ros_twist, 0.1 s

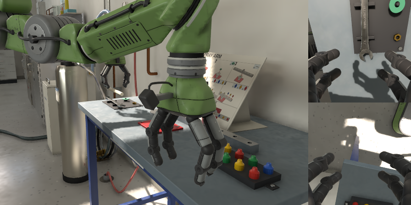R 294 -581 123, 0 0 -100, -26 97 0, 72, tips 18 -48 147, 18 40 147, -18 40 147, -18 -40 147. L 497 252 115, -1 -1 -100, 100 -8 0, 72, tips 18 48 147, 18 -40 147, -18 -40 147, -18 40 147. Base. Camera 43 -926 328, 48 85 -23, 87 -49 1

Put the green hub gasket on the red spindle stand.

right_twist: {linear: {x: 0.000, y: 0.000, z: 0.000}, angular: {x: 0.00, y: 0.00, z: 0.00}}
right_gripper: {position: 0.053}
right_thumb: {thumb_x: 0.000, thumb_y: 0.028, thumb_z: 0.000}
right_index: {index_x: 0.000, index_y: -0.034, index_z: 0.000}
right_middle: {middle_x: 0.000, middle_y: -0.034, middle_z: 0.000}
right_ring: {ring_x: 0.000, ring_y: 0.034, ring_z: 0.000}
left_twist: {linear: {x: 0.119, y: 0.136, z: -0.046}, angular: {x: 0.00, y: -0.02, z: 1.62}}
left_gripper: {position: 0.055}
left_thumb: {thumb_x: 0.000, thumb_y: -0.035, thumb_z: 0.000}
left_index: {index_x: 0.000, index_y: 0.013, index_z: 0.000}
left_middle: {middle_x: 0.000, middle_y: 0.013, middle_z: 0.000}
left_ring: {ring_x: 0.000, ring_y: -0.013, ring_z: 0.000}
cmd_vel: {linear: {x: 0.000, y: 0.000}, angular: {z: 0.00}}
